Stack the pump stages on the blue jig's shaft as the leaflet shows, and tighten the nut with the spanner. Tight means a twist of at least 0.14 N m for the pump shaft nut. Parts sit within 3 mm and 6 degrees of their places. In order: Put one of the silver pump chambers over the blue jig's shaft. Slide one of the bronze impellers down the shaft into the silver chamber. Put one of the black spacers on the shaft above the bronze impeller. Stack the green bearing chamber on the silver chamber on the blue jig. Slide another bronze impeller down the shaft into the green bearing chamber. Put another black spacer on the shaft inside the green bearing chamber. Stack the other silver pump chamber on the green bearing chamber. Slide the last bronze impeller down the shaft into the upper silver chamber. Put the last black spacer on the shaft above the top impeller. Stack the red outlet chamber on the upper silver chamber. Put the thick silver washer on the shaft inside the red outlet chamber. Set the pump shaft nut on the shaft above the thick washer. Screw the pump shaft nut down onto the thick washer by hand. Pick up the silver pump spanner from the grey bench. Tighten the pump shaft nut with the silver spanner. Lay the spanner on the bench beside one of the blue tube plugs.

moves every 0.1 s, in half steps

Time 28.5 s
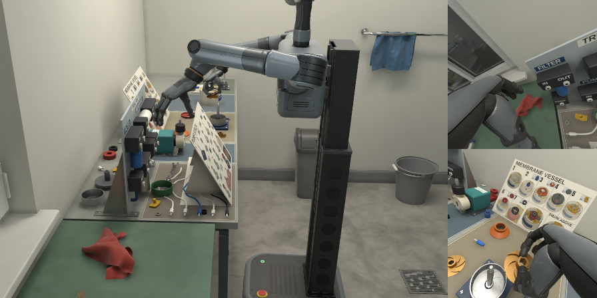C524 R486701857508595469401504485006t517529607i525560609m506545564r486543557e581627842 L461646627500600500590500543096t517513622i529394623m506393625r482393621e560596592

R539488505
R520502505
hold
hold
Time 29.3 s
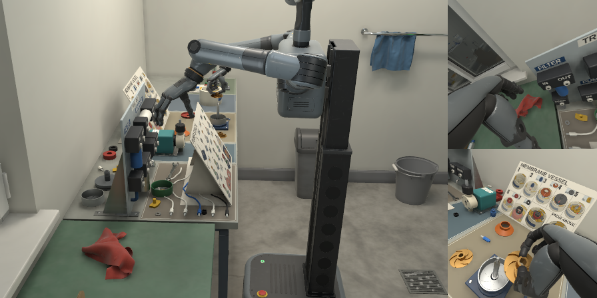C524 R491700857510594468402504481006t517529607i525559609m506545564r486543557e584626841 L461646627500600500590500543096t517513622i529394623m506393625r482393621e560596592

R505502480500502500500
R506502464500504500500
R509504450500504500500
R509508450500504500500
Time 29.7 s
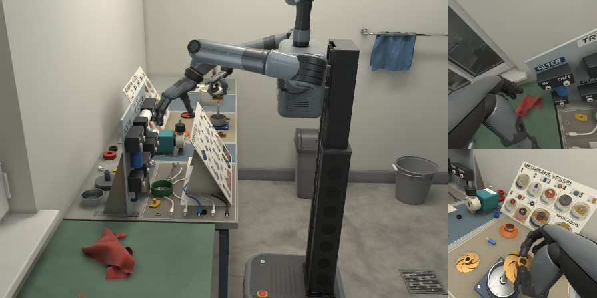C524 R493701849510594468402504483006t517529607i525559609m506545564r486543557e588623841 L461646627500600500590500543096t517513622i529394623m506393625r482393621e560596592

R506516464500504500500
R503522480
R500526494
R500524500e490504503
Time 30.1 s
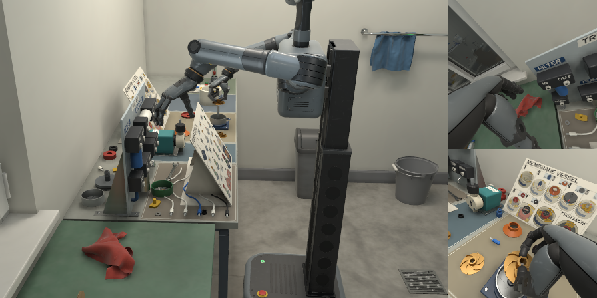C524 R493706845509594468401504485006t517529607i525559609m506545564r486543557e589623840 L461646627500600500590500543096t517513622i529394623m506393625r482393621e560596592

R500518500
R500514500t502507498r500500499
R501514498
R503516499
